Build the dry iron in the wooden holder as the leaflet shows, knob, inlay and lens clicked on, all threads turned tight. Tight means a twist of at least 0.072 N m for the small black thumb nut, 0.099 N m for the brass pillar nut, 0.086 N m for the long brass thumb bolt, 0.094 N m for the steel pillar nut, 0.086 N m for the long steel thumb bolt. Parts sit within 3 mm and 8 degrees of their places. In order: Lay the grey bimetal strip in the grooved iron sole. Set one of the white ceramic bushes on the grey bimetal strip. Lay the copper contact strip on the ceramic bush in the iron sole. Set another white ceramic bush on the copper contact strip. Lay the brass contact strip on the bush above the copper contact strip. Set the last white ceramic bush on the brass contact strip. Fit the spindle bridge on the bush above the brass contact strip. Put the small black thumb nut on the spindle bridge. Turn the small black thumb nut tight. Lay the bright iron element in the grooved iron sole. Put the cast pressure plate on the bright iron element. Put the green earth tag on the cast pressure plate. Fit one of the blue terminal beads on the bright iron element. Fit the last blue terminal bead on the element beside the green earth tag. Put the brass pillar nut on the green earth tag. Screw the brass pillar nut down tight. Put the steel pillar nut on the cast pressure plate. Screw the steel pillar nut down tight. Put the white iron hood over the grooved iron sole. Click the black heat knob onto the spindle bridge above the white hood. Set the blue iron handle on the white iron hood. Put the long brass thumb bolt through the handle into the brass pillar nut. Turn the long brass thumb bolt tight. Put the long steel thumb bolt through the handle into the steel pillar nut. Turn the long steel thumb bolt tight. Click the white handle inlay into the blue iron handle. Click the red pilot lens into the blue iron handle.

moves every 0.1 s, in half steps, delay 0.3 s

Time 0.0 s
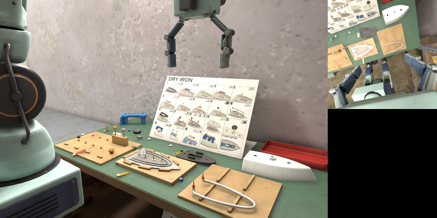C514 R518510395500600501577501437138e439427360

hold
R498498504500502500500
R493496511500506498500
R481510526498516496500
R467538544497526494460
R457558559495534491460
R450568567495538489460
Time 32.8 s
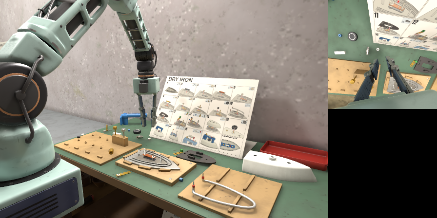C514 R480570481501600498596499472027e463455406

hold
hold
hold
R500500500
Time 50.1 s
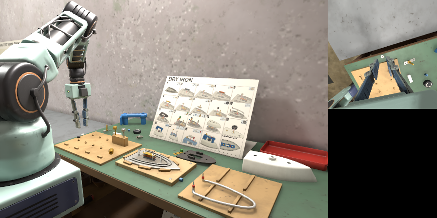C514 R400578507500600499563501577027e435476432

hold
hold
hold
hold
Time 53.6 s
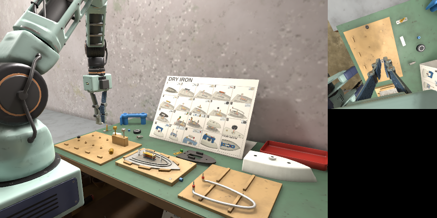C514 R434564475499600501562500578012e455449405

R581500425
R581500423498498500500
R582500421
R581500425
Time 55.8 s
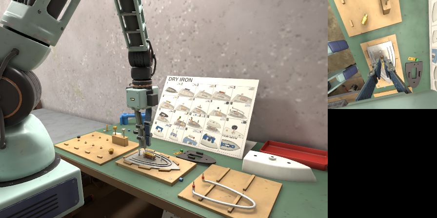C514 R480572432500600500560500580012e468439373

R502506498
R500504500
R500502500
hold
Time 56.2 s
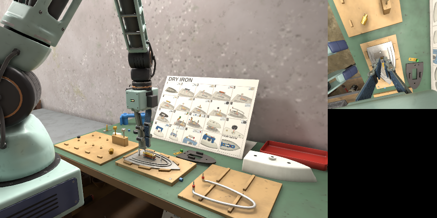C514 R480573432500600500560500580012e468439373

hold
R500510500
R500518500
R500518500
R498510500
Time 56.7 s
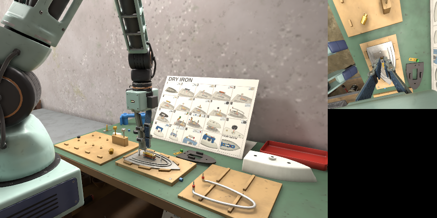C514 R480574432500600500560500580012e469439374

R500504500
hold
hold
R500500500500500500510
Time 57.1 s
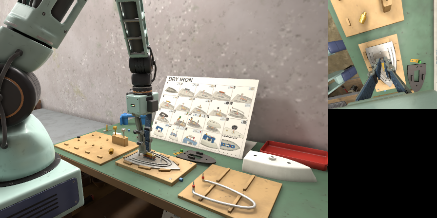C514 R480577432499600500560501580012e470441375

R500500500500500500508
hold
hold
R500488500
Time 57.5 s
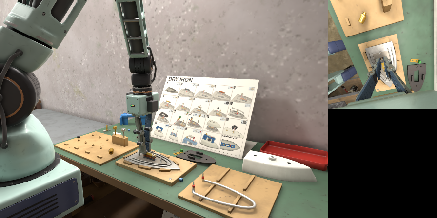C514 R480577432500600500560500580015e470441375

R500468500
R495444506500502500500
R490424515500508500500
R478428536500518500500
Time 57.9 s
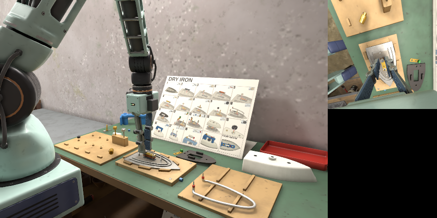C514 R480575432500600500560500580020e470440375

R458454564498532500500
R446480588498542502507
R438494600498548502500
R436500599498550502500
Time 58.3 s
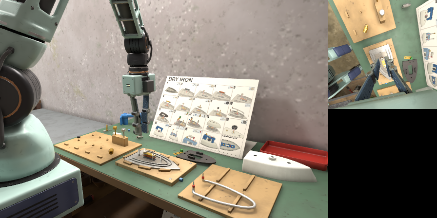C514 R478562436500600501566500575020e462435371

R436502601500550500500
R436500601500552500500
R434500603500552500500
R436500603500552500500e479544578
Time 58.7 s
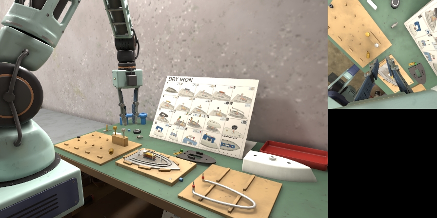C514 R463559459499600498590502544027e461440385

R436500603500552500500e473548577
R436502601500552498500e463552578
R434506601500552498500
R436522601500550498500
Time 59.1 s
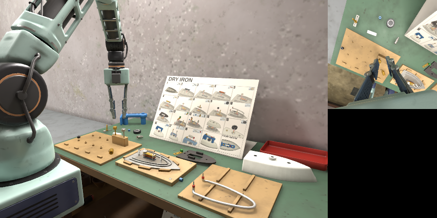C514 R448559482498600497600502506027e456449403

R438546602502550500500
R443566592502546500500
R456574571500536498500
R472570547502524498500
